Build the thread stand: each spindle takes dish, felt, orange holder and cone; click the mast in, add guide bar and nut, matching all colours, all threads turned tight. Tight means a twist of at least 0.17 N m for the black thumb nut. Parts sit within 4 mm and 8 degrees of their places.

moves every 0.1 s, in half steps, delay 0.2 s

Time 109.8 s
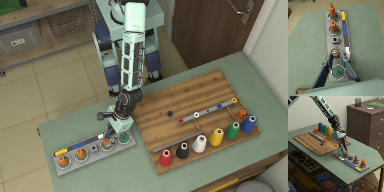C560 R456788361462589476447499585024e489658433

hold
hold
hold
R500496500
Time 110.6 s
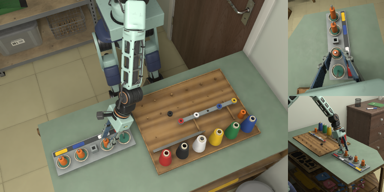C560 R456785361462589476446500584040e489656434

R592464523503488499500
R604482525501486498500
R609494525500486500500
R611500526502488501500
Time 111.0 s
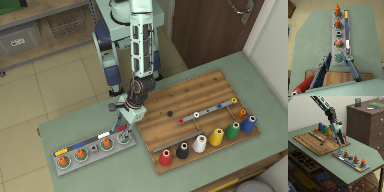C560 R472775364465590474440499580040e492649442

R611502526503486499500
R609502525501486498500
R609502525501486498500
R611502526501486498500
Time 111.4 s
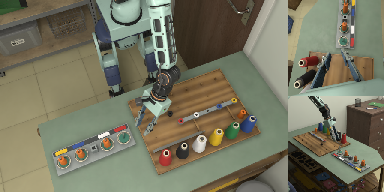C560 R496775370468590471432499573040e501647447

R609502525501486498500
R608502527500486500500
R611502526500486500500
R611500526500486500500
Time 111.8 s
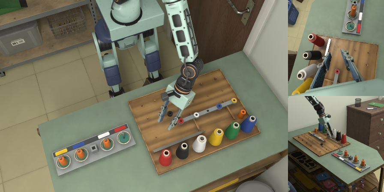C560 R519775375471590468425499566040e509648451

R609502525500486500500
R607502524500486500500
R608502527499486497500e544522516
R608500527498486499500
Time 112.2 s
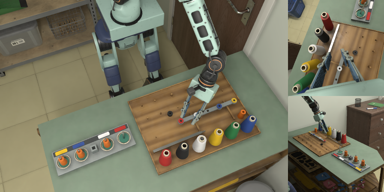C560 R543775381474590465418499558040e518652454

R611500526500484500500
R610502523500486500500
R611502526498486499500
R608502527498486499500
